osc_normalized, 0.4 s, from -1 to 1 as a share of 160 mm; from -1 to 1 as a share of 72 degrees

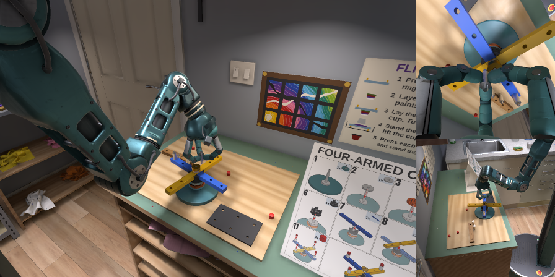R 434 114 140, 0 0 -100, -61 79 1, 10, tips 0 -13 135, 11 6 135, -12 7 136. Base. Camera 115 -361 547, 51 70 -50, 80 -59 -1

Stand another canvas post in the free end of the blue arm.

[0.033, -0.473, -0.112, 0.001, -0.004, -0.015, 1.00, 0.000, 0.000, 0.000, 0.000, 0.000, 0.000, 0.000, -0.006, 0.000, 0.000, 0.000, 0.000]
